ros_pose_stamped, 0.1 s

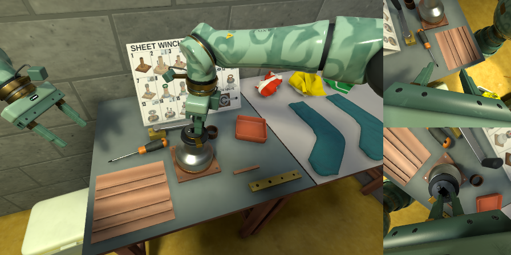R 532 22 939, 0 0 -100, 99 -14 0, 20. L 465 346 952, -10 -57 -82, -98 17 0, 63. Base. Head 6 46. Camera 181 8 1294, 69 7 -72, 10 -100 0
right_pose: {position: {x: 0.5323, y: 0.0216, z: 0.9393}, orientation: {x: 0.755, y: 0.656, z: -0.001, w: 0.000}}
right_gripper: {position: 0.0196}
left_pose: {position: {x: 0.4654, y: 0.3464, z: 0.9518}, orientation: {x: 0.612, y: -0.731, z: 0.196, w: 0.231}}
left_gripper: {position: 0.0631}
base: {forward: 0.0000, left: 0.0000, turn_left: 0.000}
head: {pan: 0.100, tilt: 0.797}

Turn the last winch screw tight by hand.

right_pose: {position: {x: 0.5329, y: 0.0218, z: 0.9398}, orientation: {x: 0.592, y: 0.806, z: -0.001, w: 0.000}}
head: {pan: 0.102, tilt: 0.797}
